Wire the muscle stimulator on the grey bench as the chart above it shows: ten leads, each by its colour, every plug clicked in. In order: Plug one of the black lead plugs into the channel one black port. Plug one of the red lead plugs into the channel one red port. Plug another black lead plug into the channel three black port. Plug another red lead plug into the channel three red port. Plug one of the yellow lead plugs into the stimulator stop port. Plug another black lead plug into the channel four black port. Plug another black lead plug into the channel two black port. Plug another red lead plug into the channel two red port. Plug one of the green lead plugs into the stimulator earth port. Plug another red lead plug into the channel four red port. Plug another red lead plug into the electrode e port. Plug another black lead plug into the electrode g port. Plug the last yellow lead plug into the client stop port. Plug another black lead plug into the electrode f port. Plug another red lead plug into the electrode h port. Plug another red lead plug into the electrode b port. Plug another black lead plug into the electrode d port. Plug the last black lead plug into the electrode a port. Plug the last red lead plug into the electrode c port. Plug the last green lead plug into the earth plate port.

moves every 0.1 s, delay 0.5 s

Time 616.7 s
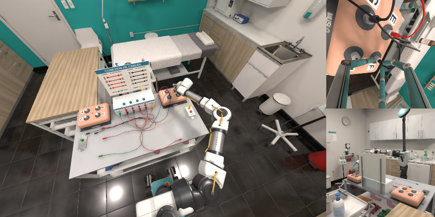C557 R530717453482577561486436576023t500474700i507510700m492512701e583648327

R500506499i512499499m489498498
R499502500i513498499m488497498
R498490501i503500500m496499500
R498484498i498501500m501499500
R499483497m503500501
R499482493
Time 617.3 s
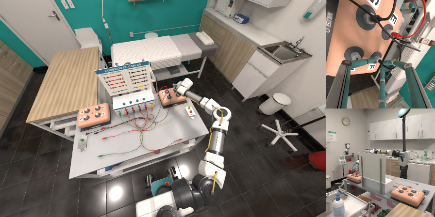C557 R531719453483578560485437577025t500479700i516509699m485510699e583649326

R501480487499499499500
R502478476498497497500
R503477467497494494500e518485489
R502478458495491490500e518481487
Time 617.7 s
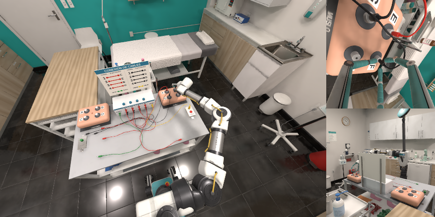C557 R530716453483578560485438577027t500481699i517510699m482509699e582648325

R501480453493488487500e515480488
R499483450491487484500
R498487450490486483500
R496489449490485482500
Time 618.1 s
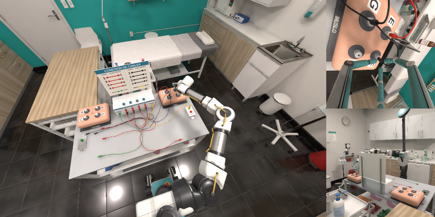C557 R531710447483579558481439577026t500481699i517510699m483510700e587644322

R495491449490484482500
R495493449490484482500e499484495
R494495449490485482500e497484496
R494497449490485482500e495484497
